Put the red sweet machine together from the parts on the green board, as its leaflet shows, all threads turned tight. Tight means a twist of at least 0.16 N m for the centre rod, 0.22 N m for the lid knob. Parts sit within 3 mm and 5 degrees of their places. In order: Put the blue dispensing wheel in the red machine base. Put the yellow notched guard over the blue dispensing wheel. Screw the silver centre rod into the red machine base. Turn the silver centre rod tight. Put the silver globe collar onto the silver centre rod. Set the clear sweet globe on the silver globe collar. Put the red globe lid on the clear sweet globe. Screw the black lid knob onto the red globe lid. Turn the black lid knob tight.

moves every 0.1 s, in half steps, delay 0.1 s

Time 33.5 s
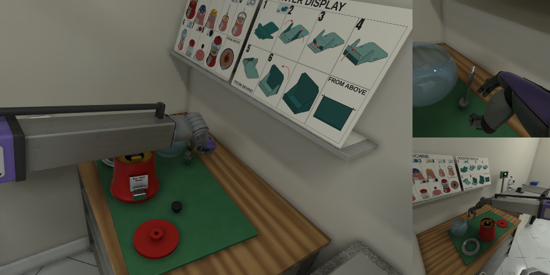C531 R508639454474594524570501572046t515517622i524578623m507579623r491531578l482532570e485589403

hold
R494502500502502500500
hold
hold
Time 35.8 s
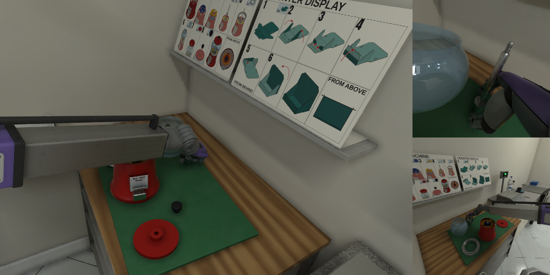C531 R503651460475593526571500570043t515519622i524577623m507577622r491531578l482532570e481599408

Rt500504500i500496500m500496500
Rt500503500i500496500m500496500
Rt500503500m500496500
Rt500504500i500497500m500496500
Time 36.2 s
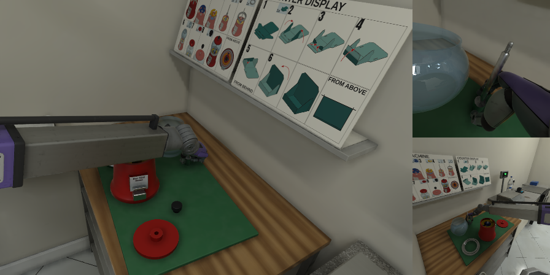C531 R503651460475593526571500570033t515524622i524571623m507572622r491531578l482532570e481599408

Rt500504500i500497500m500496500
Rt500504500i500497500m500496500
Rt500504500i500497500m500496500
Rt500499499i500497500m500496500
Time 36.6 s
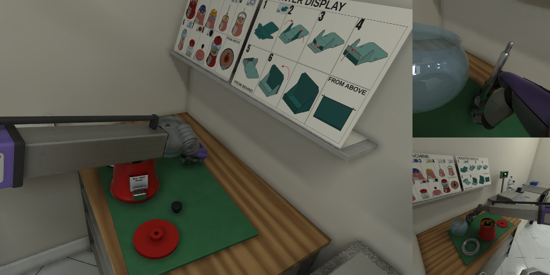C531 R503651460475593526571500570025t515527622i524568623m506567622r491531578l482532570e481599408

Rt500499499i500497500m500496500
Ri500497500m500496500
Ri500497500m500501500
Ri500497500
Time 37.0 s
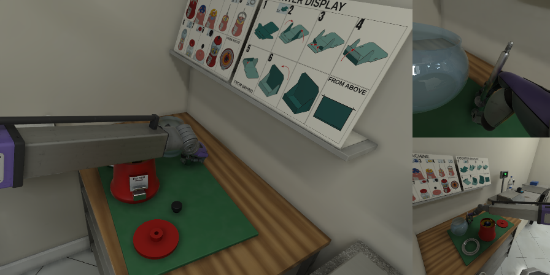C531 R503651460475593526571500570022t515526621i524564623m507564623r491531578l482532570e481599408

Rt500499501i500497500
Ri500496499
Rt500503500i499499500m500498500l501500500
Rt500509498i499498500m500496499r500499497l501500498
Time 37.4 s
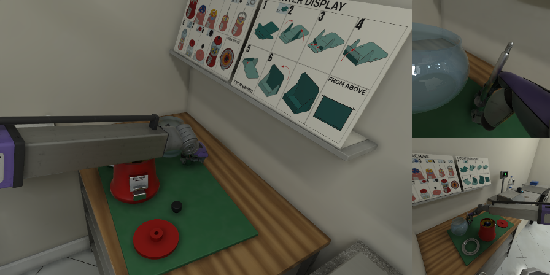C531 R503651460475593526571500570022t515526622i524562623m507565623r491531578l482532570e481599408

Rr500499496l502499496
R500490498t500506498i500497499m500497499r500499496
R500480498t501506499i499495499m499496499r500499496l501499496
R500468498t501507498r500499496l501499496
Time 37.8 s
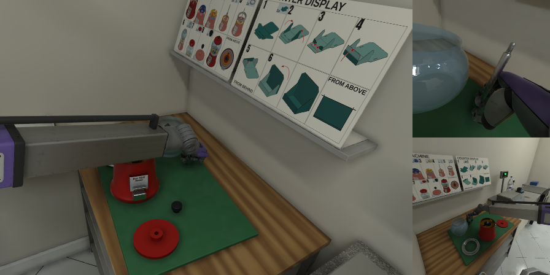C531 R503649460475593526571500570020t515528622i524562623m506564623r492530574l483531566e481598408

R500462498t501508498m500495498r500499496
R494454494500496500500t501509497r500499496l501500496
R487444485500490500500t501511497i500496499m500495498r500499496
R474432472500480500500t501512497i500495499r500499496l501500497
